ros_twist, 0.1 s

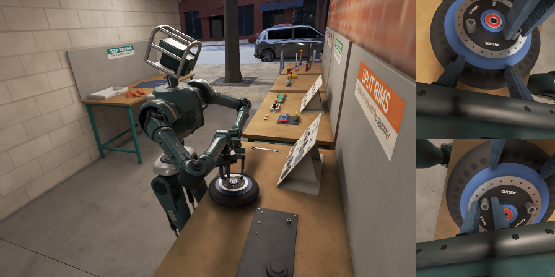R 296 -97 92, 0 1 -100, 80 60 0, 22. L 319 -18 72, 16 -71 -69, -98 -22 0, 70. Base. Camera 630 -1032 749, -36 83 -41, 93 37 -8

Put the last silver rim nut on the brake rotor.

right_twist: {linear: {x: 0.000, y: 0.000, z: 0.000}, angular: {x: 0.00, y: 0.00, z: 0.00}}
right_gripper: {position: 0.029}
left_twist: {linear: {x: 0.000, y: 0.000, z: 0.000}, angular: {x: 0.00, y: 0.00, z: 0.00}}
left_gripper: {position: 0.070}
cmd_vel: {linear: {x: 0.000, y: 0.000}, angular: {z: 0.00}}
